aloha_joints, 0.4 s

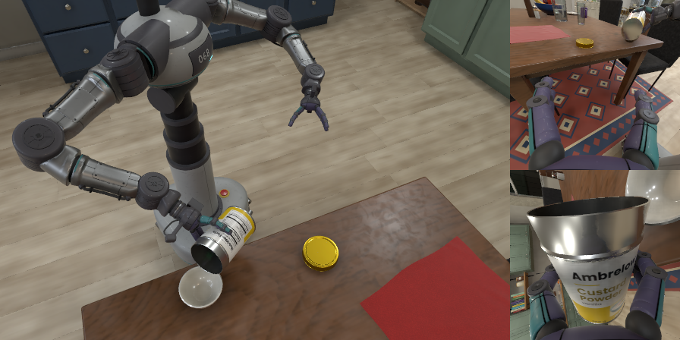R joints 96 102 55 117 -12 22 87, 342 -397 96, 90 -9 -42, -43 -13 -89, 70, tips 0 -41 96, 8 40 97, -8 40 97. L joints 63 40 91 81 -16 -31 -12, 407 31 77, 24 -94 -25, -97 -24 0, 83, tips 0 50 96, 8 -49 97, -8 -50 97. Torso joints 259. Camera 560 -713 743, -26 60 -75, 93 38 -2
[1.107, 0.695, 1.596, 1.411, -0.277, -0.542, -0.203, 1.00, 0.000, 0.050, 0.096, 0.008, -0.049, 0.097, -0.008, -0.050, 0.097, 1.670, 1.782, 0.960, 2.051, -0.204, 0.392, 1.511, 0.84, 0.000, -0.041, 0.096, 0.008, 0.040, 0.097, -0.008, 0.040, 0.097, 0.259]

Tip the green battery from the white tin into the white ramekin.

[1.107, 0.695, 1.597, 1.412, -0.277, -0.542, -0.203, 1.00, 0.000, 0.050, 0.096, 0.008, -0.049, 0.097, -0.008, -0.050, 0.097, 1.725, 1.818, 0.941, 1.997, -0.177, 0.244, 1.608, 0.67, 0.000, 0.006, 0.084, 0.008, 0.000, 0.090, -0.008, 0.000, 0.090, 0.259]
